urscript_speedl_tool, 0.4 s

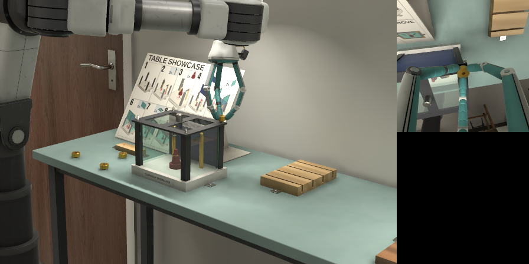R 69 463 1727, -1 97 -22, 23 -21 -95, 18, tips 0 -14 198, 12 8 199, -15 9 199. Base. Camera 637, 0 28 96, 100 -1 0

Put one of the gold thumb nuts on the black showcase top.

speedl(in_tool([0.001, 0.006, 0.002, 0.13, -0.48, 2.11]), a=5)
rq_move(251)
set_thumb([-0.003, -0.002, 0.001])
set_index([0.000, 0.000, 0.000])
set_middle([0.003, -0.002, -0.004])
set_base([0.000, 0.000, 0.000])
